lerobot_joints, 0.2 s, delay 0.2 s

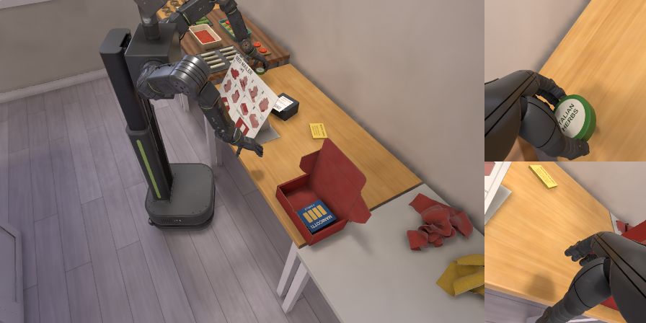R joints -41 142 -9 127 164 25 -32, 438 -310 947, 1 0 -100, 99 17 1, 81, tips 13 -11 103, 18 88 105, 4 90 105, -11 90 102, -23 85 87. L joints -60 144 -5 96 160 16 -10, 534 409 894, 1 0 -100, -99 -12 -1, 52, tips 13 -5 105, 18 -70 105, 3 -69 105, -11 -64 102, -23 -65 92. Torso joints 772. Base. Camera 388 -1142 1884, 2 64 -77, 100 -2 1
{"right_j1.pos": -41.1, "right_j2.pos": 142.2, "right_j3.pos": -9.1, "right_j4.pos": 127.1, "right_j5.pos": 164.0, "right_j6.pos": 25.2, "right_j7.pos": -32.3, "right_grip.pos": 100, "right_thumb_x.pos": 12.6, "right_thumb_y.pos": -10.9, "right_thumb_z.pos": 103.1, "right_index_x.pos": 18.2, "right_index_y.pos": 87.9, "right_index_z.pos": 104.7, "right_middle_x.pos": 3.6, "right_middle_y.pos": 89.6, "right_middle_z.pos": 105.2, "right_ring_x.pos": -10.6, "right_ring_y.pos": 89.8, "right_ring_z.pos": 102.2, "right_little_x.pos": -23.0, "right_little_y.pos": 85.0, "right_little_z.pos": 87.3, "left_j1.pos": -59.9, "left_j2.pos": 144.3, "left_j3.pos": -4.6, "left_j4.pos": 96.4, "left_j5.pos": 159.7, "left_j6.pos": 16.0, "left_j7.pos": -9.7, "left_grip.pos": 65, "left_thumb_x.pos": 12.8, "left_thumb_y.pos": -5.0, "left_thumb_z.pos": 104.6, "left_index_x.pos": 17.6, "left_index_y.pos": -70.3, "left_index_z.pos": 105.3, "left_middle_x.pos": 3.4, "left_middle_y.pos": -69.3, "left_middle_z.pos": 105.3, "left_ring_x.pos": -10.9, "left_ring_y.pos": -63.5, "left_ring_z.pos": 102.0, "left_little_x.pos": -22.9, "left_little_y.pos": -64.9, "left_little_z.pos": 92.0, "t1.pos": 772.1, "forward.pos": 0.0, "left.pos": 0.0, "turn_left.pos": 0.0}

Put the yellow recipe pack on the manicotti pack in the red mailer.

{"right_j1.pos": -42.5, "right_j2.pos": 141.8, "right_j3.pos": -8.6, "right_j4.pos": 126.6, "right_j5.pos": 163.7, "right_j6.pos": 25.9, "right_j7.pos": -32.3, "right_grip.pos": 100, "right_thumb_x.pos": 12.2, "right_thumb_y.pos": -10.0, "right_thumb_z.pos": 103.1, "right_index_x.pos": 18.2, "right_index_y.pos": 89.4, "right_index_z.pos": 104.5, "right_middle_x.pos": 3.7, "right_middle_y.pos": 89.2, "right_middle_z.pos": 105.1, "right_ring_x.pos": -10.5, "right_ring_y.pos": 89.3, "right_ring_z.pos": 102.1, "right_little_x.pos": -23.3, "right_little_y.pos": 86.9, "right_little_z.pos": 86.0, "left_j1.pos": -61.1, "left_j2.pos": 144.0, "left_j3.pos": -3.8, "left_j4.pos": 95.9, "left_j5.pos": 160.4, "left_j6.pos": 16.5, "left_j7.pos": -10.5, "left_grip.pos": 47, "left_thumb_x.pos": 13.7, "left_thumb_y.pos": -25.0, "left_thumb_z.pos": 103.2, "left_index_x.pos": 17.0, "left_index_y.pos": -58.1, "left_index_z.pos": 104.3, "left_middle_x.pos": 3.7, "left_middle_y.pos": -62.4, "left_middle_z.pos": 104.3, "left_ring_x.pos": -11.0, "left_ring_y.pos": -63.3, "left_ring_z.pos": 102.0, "left_little_x.pos": -22.9, "left_little_y.pos": -64.7, "left_little_z.pos": 92.0, "t1.pos": 787.3, "forward.pos": 0.0, "left.pos": 0.0, "turn_left.pos": 0.0}
